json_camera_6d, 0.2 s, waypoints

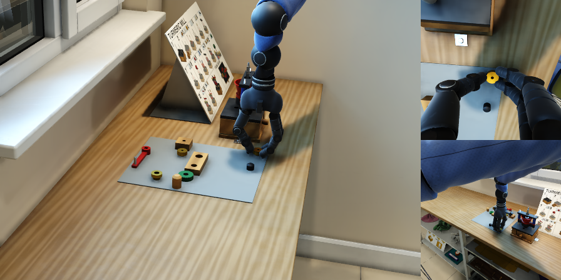R 128 20 1842, -5 90 42, 98 13 -16, 16, tips 0 -20 176, 15 19 178, -15 18 178. Base. Camera 814, 6 -90 -42
{"arm": {"position": [0.128, 0.020, 1.842], "rotation": [0.197, -0.405, 0.893, 0.979, 0.131, -0.156], "gripper": 0.016, "thumb": [0.000, -0.020, 0.176], "index": [0.015, 0.019, 0.178], "middle": [-0.015, 0.018, 0.178]}, "base": [0.000, 0.000, 0.000]}

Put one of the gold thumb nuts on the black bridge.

{"arm": {"position": [0.128, 0.020, 1.842], "rotation": [0.197, -0.405, 0.893, 0.979, 0.132, -0.156], "gripper": 0.000, "thumb": [0.000, -0.011, 0.172], "index": [0.015, 0.012, 0.175], "middle": [-0.015, 0.010, 0.175]}, "base": [0.000, 0.000, 0.000]}
